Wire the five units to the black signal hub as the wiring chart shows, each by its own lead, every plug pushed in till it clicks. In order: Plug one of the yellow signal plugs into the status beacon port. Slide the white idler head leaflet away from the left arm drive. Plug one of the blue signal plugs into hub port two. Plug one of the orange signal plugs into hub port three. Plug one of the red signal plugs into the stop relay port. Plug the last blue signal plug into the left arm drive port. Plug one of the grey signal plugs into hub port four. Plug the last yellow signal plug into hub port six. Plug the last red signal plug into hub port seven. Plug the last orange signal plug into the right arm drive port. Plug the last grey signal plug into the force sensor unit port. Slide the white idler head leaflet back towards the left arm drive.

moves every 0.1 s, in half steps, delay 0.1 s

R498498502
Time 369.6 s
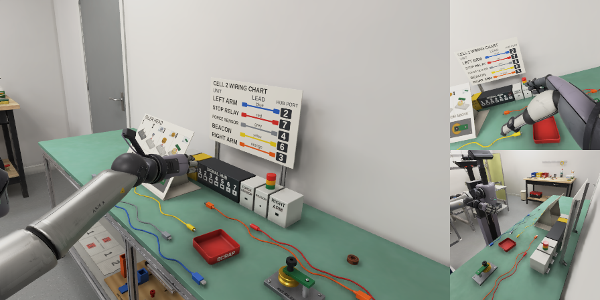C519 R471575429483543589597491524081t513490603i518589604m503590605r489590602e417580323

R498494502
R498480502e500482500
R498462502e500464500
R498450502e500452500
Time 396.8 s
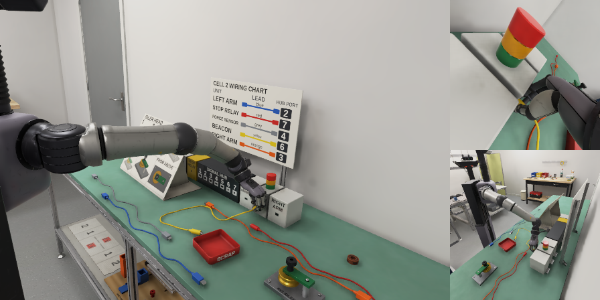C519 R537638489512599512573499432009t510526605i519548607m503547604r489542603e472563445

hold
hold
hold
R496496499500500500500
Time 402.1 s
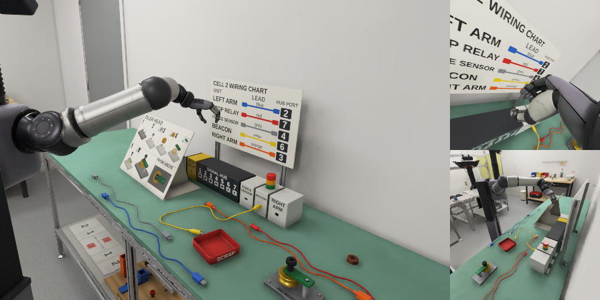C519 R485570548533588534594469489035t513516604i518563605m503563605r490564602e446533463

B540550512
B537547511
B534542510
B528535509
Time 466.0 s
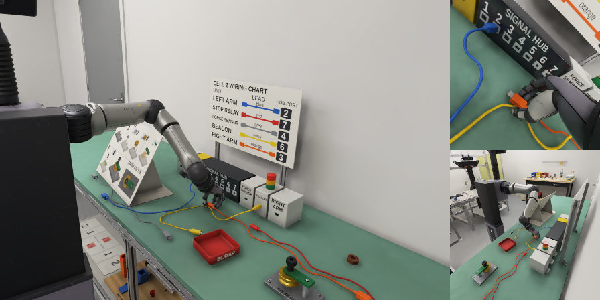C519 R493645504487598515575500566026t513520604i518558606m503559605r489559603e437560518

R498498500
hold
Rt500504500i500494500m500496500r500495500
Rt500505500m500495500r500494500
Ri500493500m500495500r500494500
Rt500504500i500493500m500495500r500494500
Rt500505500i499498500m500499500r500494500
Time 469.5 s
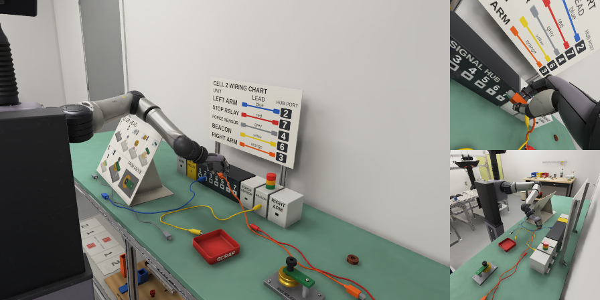C519 R502614508533593515583464542012t514528605i518552606m504552606r489547602e416554531

R505486505504532511500
R503492504504534520500
R500496502503534526500
R500496500501536526500
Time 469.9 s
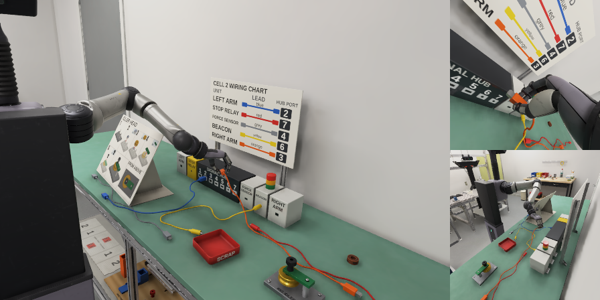C519 R504612509531595511592468522012t514528605i518552606m504552606r489547602e412548532

R500496500501534524500
R500496500498530521500
R500496500499524516500e507460484
R500496500498516511500
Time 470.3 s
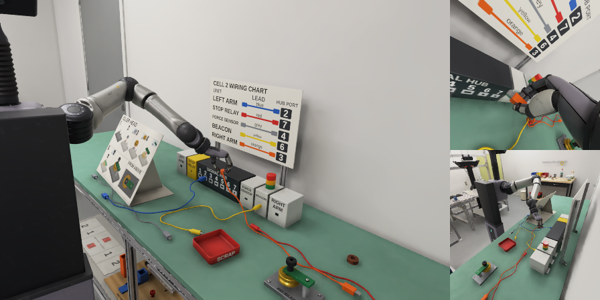C519 R504612509518598507598482503012t514528605i518552606m504552606r489547602e413539529

hold
hold
hold
hold
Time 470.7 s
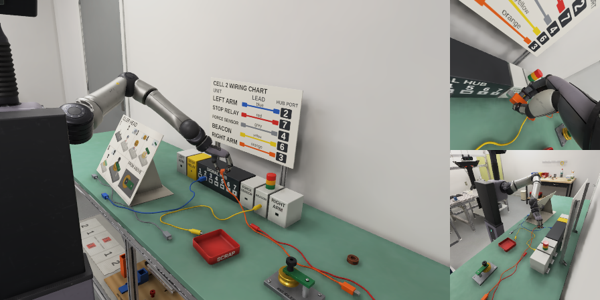C519 R504611509515599505599485498012t514528605i518552606m504552606r489547602e413537529

hold
R493502507502508502500
R485506515504516501500
R477512529507526503500
R468516537509534502500
R465520543511538502500
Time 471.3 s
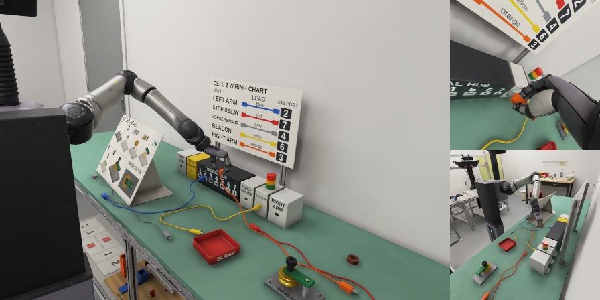C519 R501613512514599506598487487012t514528605i518552606m504552606r489547602e411533527

R466520545511540502500
R466520545511542502500
R466518547511542504500
R464520545511542504500
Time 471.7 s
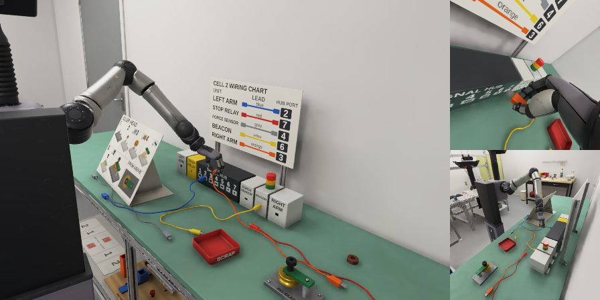C519 R496617520515598509592489462012t514528605i518552606m504552606r489547602e414524521

R464520545511540506500
R462522546511540506500e524500487
R462524546511538506500e523508494
R460528546509530504500e515518505
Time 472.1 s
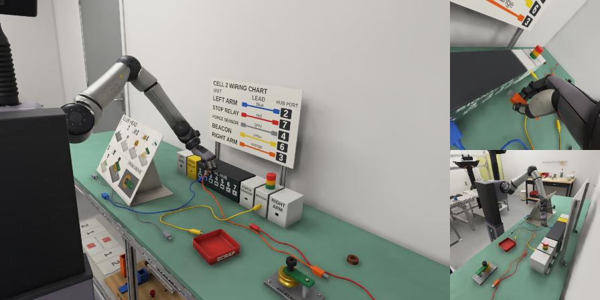C519 R490621529515598513580496440012t514528605i518552606m504552606r489547602e418523519

R461534544507520503500e507526515
R472542536502510502500e506534519
R484548523e510542521
R496552513e514544518
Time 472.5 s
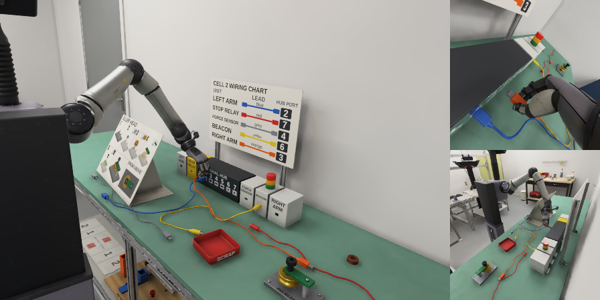C519 R484628536515598514572499431012t514528605i518552606m504552606r489547602e419528521

R503550506e515544515
R505540503502500500500e514536510
R502528502e511526506
R500514500
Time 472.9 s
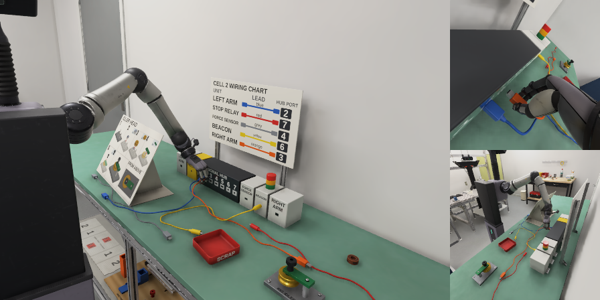C519 R484636538515598514572499430012t514528605i518552606m504552606r489547602e421534524

hold
hold
hold
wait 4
R500498500500500498500
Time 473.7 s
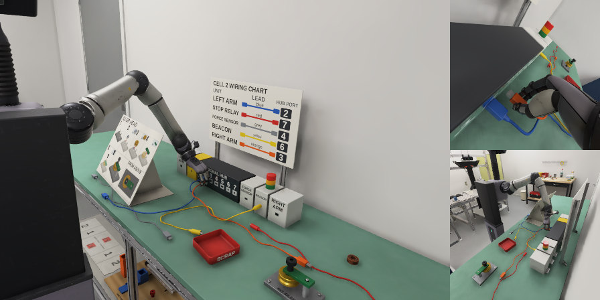C519 R485637538515598514572500431012t514528605i518552606m504552606r489547602e422535524

R504500501501500496500
R507500503503500495500
R507500505
R505498505
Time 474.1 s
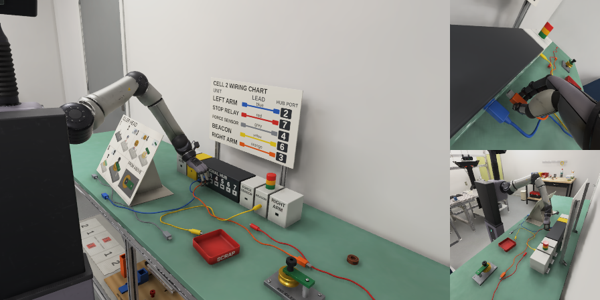C519 R486638538517597516572499431012t514528605i518552606m504552606r489547602e421536524

R505498505
R505498503
R503498504
R503498504
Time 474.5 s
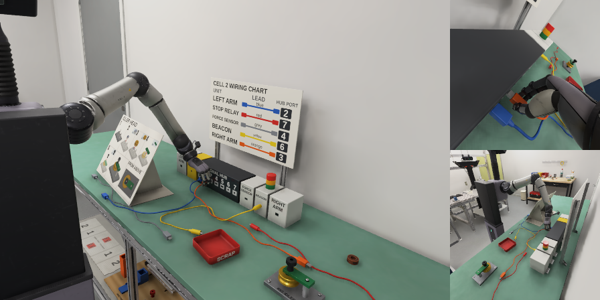C519 R487638539517597516572499430012t514528605i518552606m504552606r489547602e422537524

R503498504
R505498503
R505498505
R505498505
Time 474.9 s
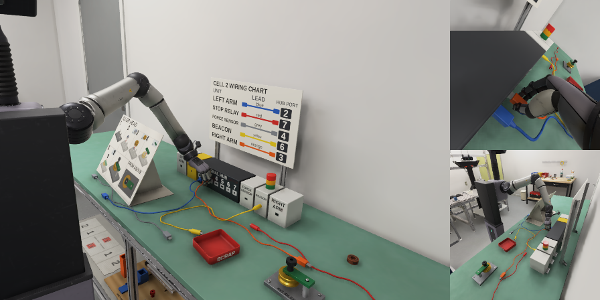C519 R487638540517597516572499430012t513528605i518552606m504552606r489547602e423537524

R505498505
R500500500
R498498498
hold
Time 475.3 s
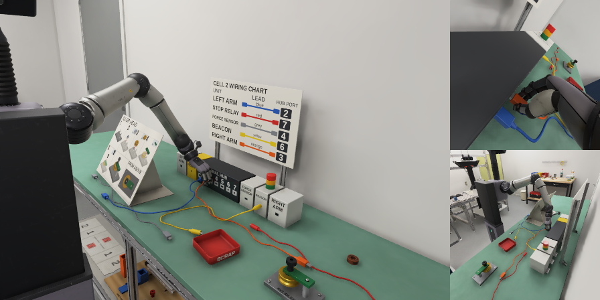C519 R488638540517597516572499431012t513528605i518552606m504552606r489547602e423537524

hold
hold
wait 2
R500498502t503527488i499485494m500492496r501496498
R501498506500498498500i499484494
